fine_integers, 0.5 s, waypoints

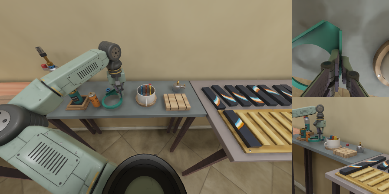R 667 132 68, 0 0 -100, 27 -96 0, 2. Camera 237 -3 465, 71 -2 -71, -3 -100 0
66720,13218,6765,31102,4337,21,250

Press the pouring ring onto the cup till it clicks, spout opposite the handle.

67596,10316,16262,31069,4877,71,2
